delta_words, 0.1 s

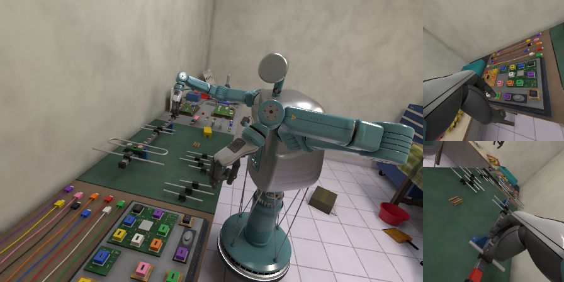R -161 469 1316, 0 100 0, -20 0 -98, 17, tips 15 31 124, 24 63 126, 7 63 126. L 80 359 488, 0 100 0, 84 0 55, 21, tips 15 -22 124, 15 -72 125, 7 -43 74. Base. Camera 1376, 6 44 90, 99 -14 0

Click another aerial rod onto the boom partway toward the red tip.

R right 22 down 7 near 48 tipaway 0t500500500i500500500m500500500 L down 1 close 1t500500500i500500500m500500499 B500500500
